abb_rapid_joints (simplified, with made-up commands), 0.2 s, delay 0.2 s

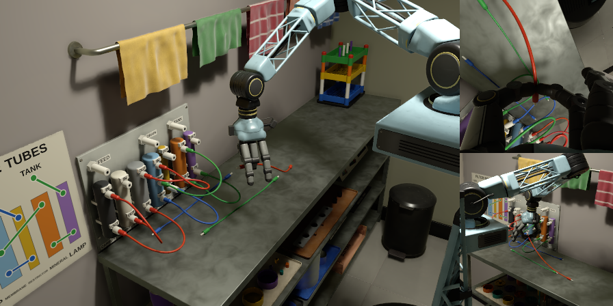R joints 24 70 62 115 -77 54 -70, 581 246 176, -6 6 -100, -87 48 8, 0, tips 0 -14 158, 30 95 176, 0 9 160, -30 95 176. Torso joints 746. Base. Camera -221 1161 867, 62 -64 -46, -73 -68 -4
MoveAbsJ [23.6,70.4,62.4,114.8,-77.3,54.4,-69.6], v10, fine, tool0;
g_MoveTo 0.0;
Set_thumb [0.0,-13.6,157.6];
Set_index [30.3,94.9,176.0];
Set_middle [0.0,9.2,160.3];
Set_ring [-30.3,94.9,176.4];
Set_torso [745.6];
Set_base [0.0,0.0,0.0];

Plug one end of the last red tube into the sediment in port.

MoveAbsJ [15.4,69.0,64.9,110.5,-73.1,55.4,-53.4], v300, fine, tool0;
Set_thumb [0.0,-6.9,153.8];
Set_index [30.3,94.7,175.8];
Set_middle [0.0,-2.6,153.4];
Set_ring [-30.3,95.1,175.8];
